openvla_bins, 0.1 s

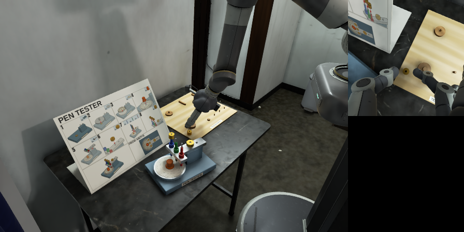R 75 20 1126, -42 65 64, 36 -52 77, 32, tips 0 -29 176, 30 125 157, 0 27 178, -30 119 162. Base. Camera 745, -1 -82 -57

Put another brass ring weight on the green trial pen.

128 134 133 128 128 128 54 128 128 128 128 128 128 128 128 128 128 128 128 128 128 128
